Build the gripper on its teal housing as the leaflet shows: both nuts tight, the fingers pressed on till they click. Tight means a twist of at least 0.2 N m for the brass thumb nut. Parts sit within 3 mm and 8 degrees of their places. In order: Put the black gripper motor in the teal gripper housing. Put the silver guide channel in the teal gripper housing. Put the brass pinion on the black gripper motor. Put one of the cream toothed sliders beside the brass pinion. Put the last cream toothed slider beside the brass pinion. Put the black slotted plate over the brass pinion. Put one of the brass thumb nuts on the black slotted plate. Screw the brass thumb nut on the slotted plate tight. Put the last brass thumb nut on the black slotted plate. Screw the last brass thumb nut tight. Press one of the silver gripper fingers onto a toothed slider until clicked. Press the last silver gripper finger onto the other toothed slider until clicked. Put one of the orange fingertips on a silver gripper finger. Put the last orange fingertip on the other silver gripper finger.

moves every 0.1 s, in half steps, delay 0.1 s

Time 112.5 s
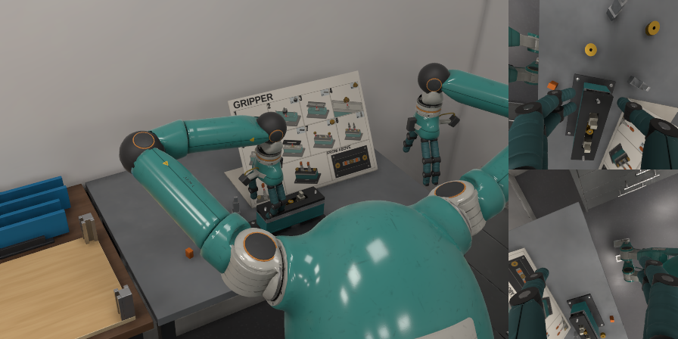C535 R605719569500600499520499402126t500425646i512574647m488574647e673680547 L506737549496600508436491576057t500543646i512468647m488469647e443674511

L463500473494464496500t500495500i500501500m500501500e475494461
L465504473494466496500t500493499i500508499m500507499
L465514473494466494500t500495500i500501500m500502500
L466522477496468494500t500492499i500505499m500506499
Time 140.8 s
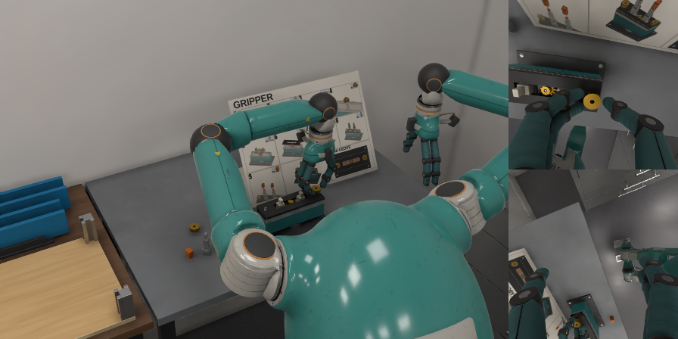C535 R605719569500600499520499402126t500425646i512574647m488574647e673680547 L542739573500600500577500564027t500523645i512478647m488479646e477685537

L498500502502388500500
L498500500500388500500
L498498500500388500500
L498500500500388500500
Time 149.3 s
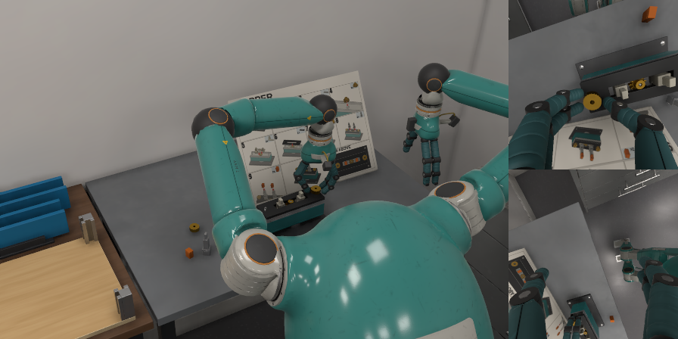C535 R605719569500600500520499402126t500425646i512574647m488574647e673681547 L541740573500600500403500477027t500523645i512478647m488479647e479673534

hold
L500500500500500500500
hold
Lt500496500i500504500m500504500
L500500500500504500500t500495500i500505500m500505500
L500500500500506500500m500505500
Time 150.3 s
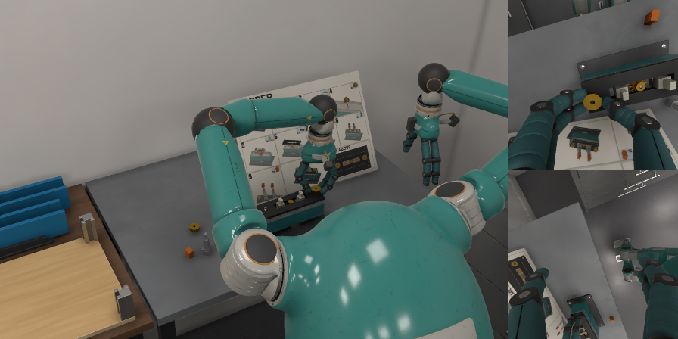C535 R605719569500600500520499402126t500425646i512574647m488574647e673681547 L541740573500600500402500481020t500520646i512482647m488484647e479673534

L500502500500568500500t500479491i500515494m500514494
L500500500498598500500t500482492
L500500500498612500500t500481492i500515494m500514494
L500500500498616500500t500479490i500518493m500516493
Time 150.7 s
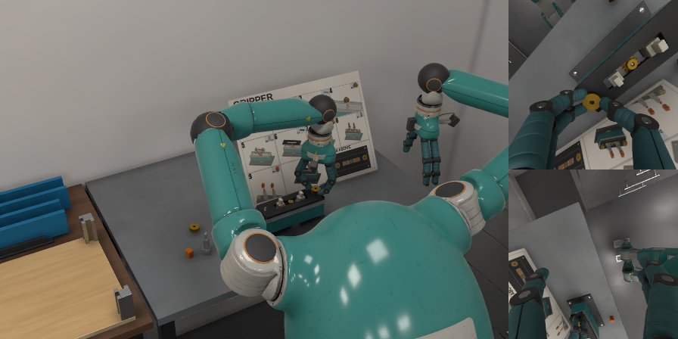C535 R605719569500600499520499402126t500425646i512574647m488574647e673681547 L541741573500600500408500538015t500517645i512483646m488485646e478676535

L500498500500616500500t500477489i500520492m500518492
L500498500500614500500t500476487i500521491m500519491e498514504
L500500498500614500500t500476488
L500498498500616500500m500519492
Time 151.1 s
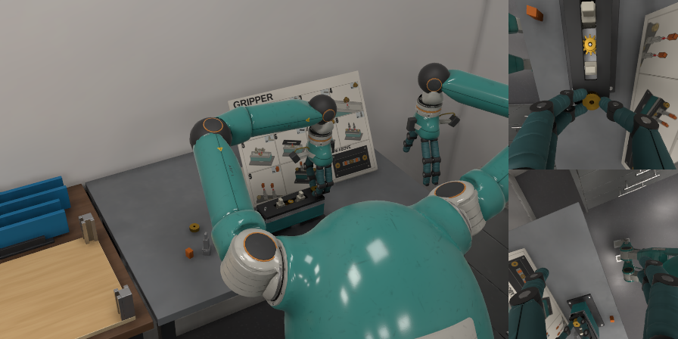C535 R605719569500600500520500402126t500425646i512574647m488574647e673681547 L542741574500600500469500595015t500516644i512483646m488485646e477681536

L498498500500616500500
L498498500500612500500
L498498500500596500500
L498498500500578500500
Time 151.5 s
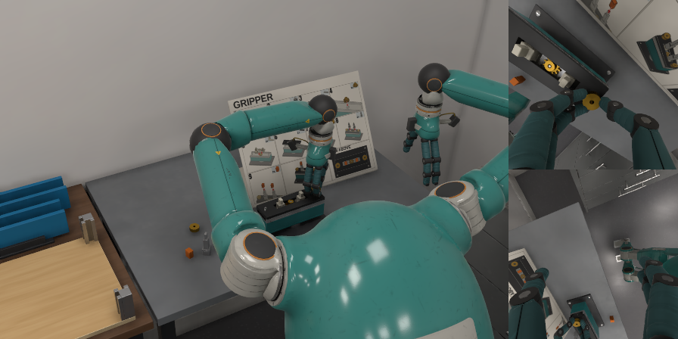C535 R605719569500600500520500402126t500425646i512574647m488574647e673681547 L542741573501600500551500586015t500516644i512484646m488486646e476685537

L498498502500558502500
L498498502500546500500
L498498502500540500500
L498498502502540500500
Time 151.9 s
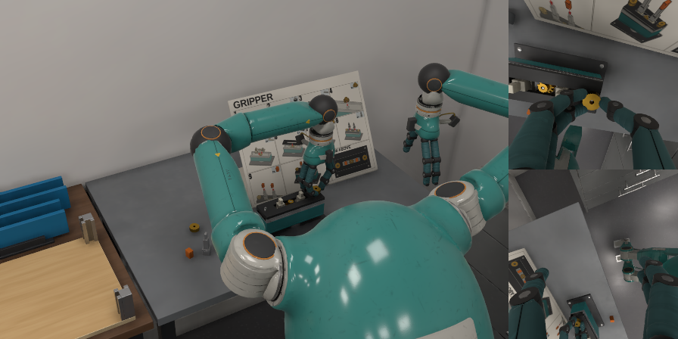C535 R605719569500600500520500402126t500425646i512574647m488574647e673681547 L542741573501600499582500557015t500516644i512484646m488486646e477687538

L498498502502540500500e496498498
L498498502500540500500
L498498502500538500500
L498498504500538500500
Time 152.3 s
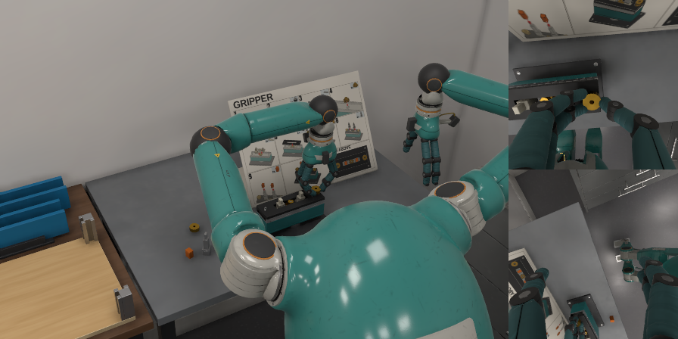C535 R605719569500600500520500402126t500425646i512574647m488574647e673681547 L542741573500600500595500530015t500516644i512484646m488486646e476687538

L498498504500540500500
L498498504500540500500
L498498504500540500500
L498498504502540500500
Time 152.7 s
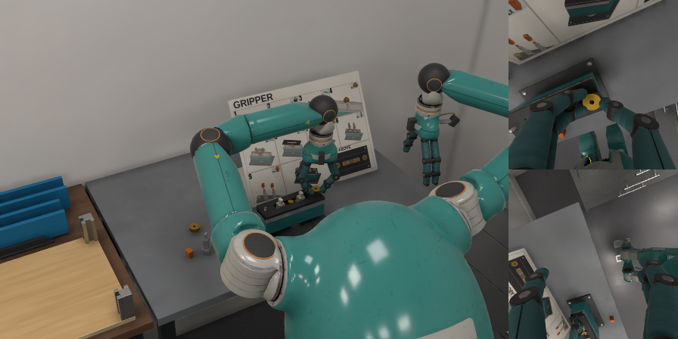C535 R605719569500600500520500402126t500425646i512574647m488574647e673681547 L542741573500600499600500500015t500516644i512484646m488486646e476688538

L498498504502540500500
L498498504500540500500
L500498504500538500500
L500498504500538500500
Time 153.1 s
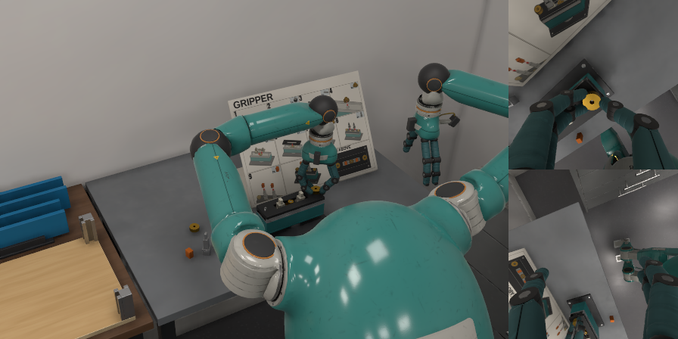C535 R605719569500600500520500402126t500425646i512574647m488574647e673681547 L542741572500600499595500470015t500516644i512484646m488486646e476689538

L500498504502540500500
L500498504502540498500
L500498504500530498500
L500498504500518500500
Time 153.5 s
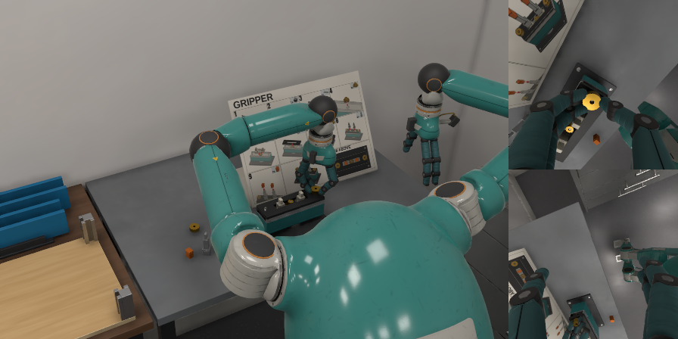C535 R605719569500600500520500402126t500425646i512574647m488574647e673681547 L542741572500600500583500444015t500516644i512484646m488486646e476690538

L500498504500514500500
L500498504500514500500
L502498504502514500500
L502498504502514500500
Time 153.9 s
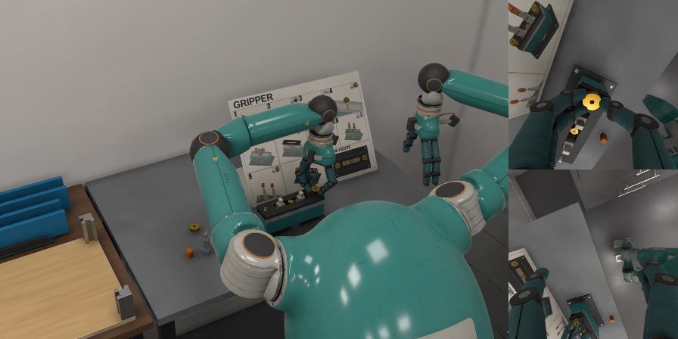C535 R605719569500600500520500402126t500425646i512574647m488574647e673681547 L541741572500600499577500436014t500516644i512484646m488486646e476691538

L502498504500514500500
L502498504500514500500
L502498504500514498500
L502498504502514498500
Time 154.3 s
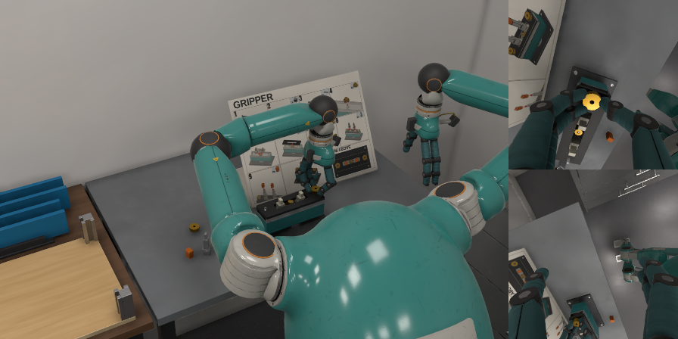C535 R605719569500600500520500402126t500425646i512574647m488574647e673681547 L541741572499600499570500428015t500516644i512483646m488486646e476691538

L502498504502512500500
L502498504500514500500
L502498504500514500500
L502498504500514498500
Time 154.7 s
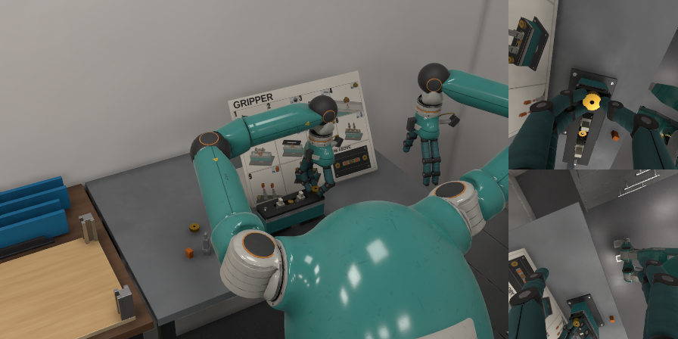C535 R605719569500600500520500402126t500425646i512574647m488574647e673681547 L541741572499600499562500422015t500517645i512484646m488486646e476691538

L502498504502514498500
L500500500500496500500
hold
hold
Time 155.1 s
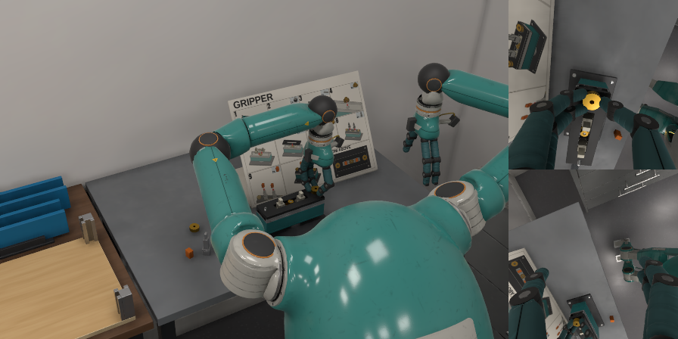C535 R605719569500600500520500402126t500425646i512574647m488574647e673681547 L541741572500600499561500420015t500516645i512483646m488486646e476692538

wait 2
Lt500483493i500515494m500513495
Lt500495499i500505499m500504499
L500500502500502500500t500501500i500499500m500499500
Lt500502500i500498500m500498500
Lt500503500i500496500m500497500
